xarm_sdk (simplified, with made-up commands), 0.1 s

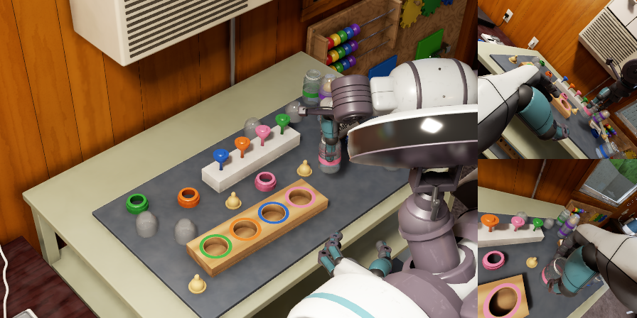R 639 -383 142, 0 -1 -100, 71 -70 1, 46, tips 22 23 153, 30 89 155, 6 89 155. L 385 -198 134, 60 -77 -22, -79 -62 0, 68, tips 21 -14 153, 30 -102 155, 6 -102 154. Base. Camera -217 691 1269, 56 -51 -66, -67 -74 1
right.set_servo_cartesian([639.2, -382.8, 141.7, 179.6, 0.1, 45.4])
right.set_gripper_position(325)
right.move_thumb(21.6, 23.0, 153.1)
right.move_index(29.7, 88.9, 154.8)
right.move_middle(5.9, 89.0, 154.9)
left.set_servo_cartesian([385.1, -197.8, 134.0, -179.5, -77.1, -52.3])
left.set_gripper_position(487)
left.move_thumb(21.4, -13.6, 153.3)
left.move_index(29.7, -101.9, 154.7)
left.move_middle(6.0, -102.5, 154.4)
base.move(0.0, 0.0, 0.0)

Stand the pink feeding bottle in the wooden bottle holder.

right.set_servo_cartesian([634.4, -329.0, 143.7, 180.0, -0.5, 52.4])
right.set_gripper_position(219)
right.move_thumb(21.7, 27.7, 152.5)
right.move_index(29.7, 87.2, 154.4)
right.move_middle(6.0, 86.5, 154.3)
left.set_servo_cartesian([385.2, -197.8, 133.8, -179.6, -77.0, -52.3])
left.set_gripper_position(488)
left.move_thumb(21.6, -14.1, 153.3)
left.move_middle(6.0, -102.6, 154.5)
base.move(0.0, 0.1, 0.0)
